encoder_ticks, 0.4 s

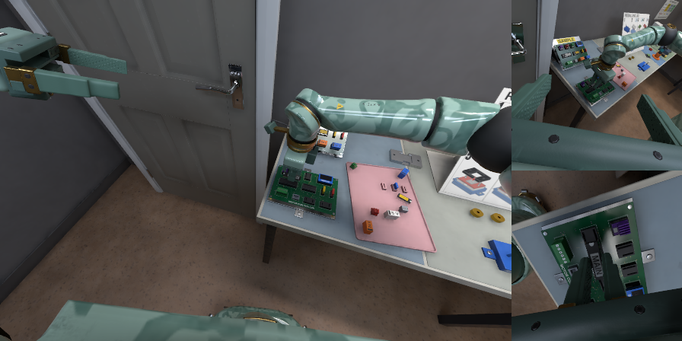R joints 94 20 -101 90 -122 94 -31, 494 -66 68, 0 -1 -100, 96 -28 0, 15. L joints 21 79 11 124 -68 65 -41, 418 247 373, 38 -85 -37, -87 -46 16, 110. Torso joints 309. Base. Camera 152 8 515, 61 6 -79, 10 -100 0
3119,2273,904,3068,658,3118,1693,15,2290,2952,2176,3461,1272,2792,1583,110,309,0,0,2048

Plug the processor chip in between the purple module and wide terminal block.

3105,2256,896,3051,655,3098,1661,0,2290,2951,2177,3461,1272,2792,1583,110,309,0,0,2048
